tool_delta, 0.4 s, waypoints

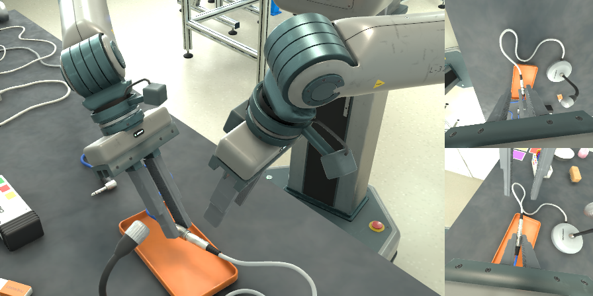R -69 545 538, 41 85 -33, -62 0 -78, 15. L 5 463 495, -30 93 23, -62 0 -79, 41. Camera 608, 0 60 80, 100 0 0

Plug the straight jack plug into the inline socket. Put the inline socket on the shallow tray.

R479500533499502500485 L522487478500500500500
